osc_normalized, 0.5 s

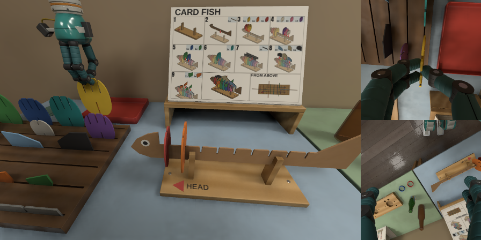R 316 -196 485, 0 0 -100, 0 100 0, 126, tips 0 -75 146, 12 74 147, -12 74 147. L 395 479 166, -5 -3 -100, 89 45 -6, 0, tips 0 8 145, 12 -6 146, -12 -6 146. Base. Head 32 32. Camera 184 47 284, 72 44 -53, 52 -85 0

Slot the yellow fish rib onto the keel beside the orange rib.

[0.000, 0.000, 0.000, 0.000, 0.000, 0.000, -1.00, 0.000, 0.000, 0.000, 0.000, 0.000, 0.000, 0.000, 0.000, 0.000, 0.003, -0.259, 0.523, -0.007, -0.002, -0.297, 1.00, 0.000, 0.000, 0.000, 0.000, 0.000, 0.000, 0.000, 0.000, 0.000, 0.000, 0.000, 0.000, 0.000, 0.000]
